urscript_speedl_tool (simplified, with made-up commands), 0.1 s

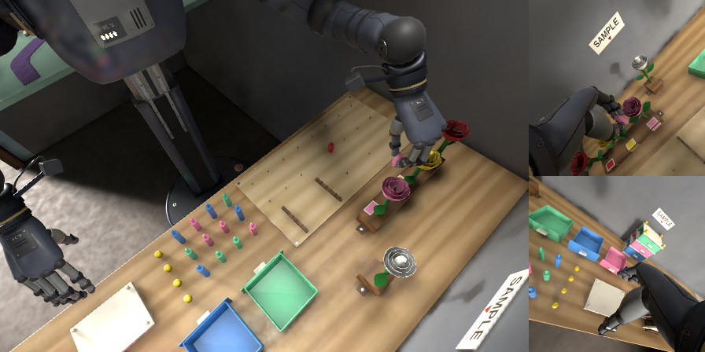R -418 528 138, 0 100 0, 54 0 -84, 96, tips 15 -12 123, 21 106 124, 4 106 125, -13 107 122, -28 104 102. L 232 504 337, 0 100 0, -45 0 90, 10, tips 15 -35 124, 24 -60 125, 7 -60 126, -10 -43 56, -22 -42 51. Base. Camera 742, -8 85 52, 100 10 0

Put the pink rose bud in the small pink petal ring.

right: speedl(in_tool([0.000, 0.000, 0.000, 0.00, 0.00, 0.00]), a=5)
right: rq_move(0)
right: set_thumb([0.000, 0.000, 0.000])
right: set_index([0.000, 0.000, 0.000])
right: set_middle([0.000, 0.000, 0.000])
right: set_ring([0.000, 0.000, 0.000])
right: set_little([0.000, 0.000, 0.000])
left: speedl(in_tool([-0.008, -0.003, 0.006, 0.00, 0.00, 0.00]), a=5)
left: rq_move(255)
left: set_thumb([0.000, 0.000, 0.000])
left: set_index([0.000, 0.000, 0.000])
left: set_middle([0.000, 0.000, 0.000])
left: set_ring([0.000, 0.000, 0.000])
left: set_little([0.000, 0.000, 0.000])
set_base([0.000, 0.000, 0.00])
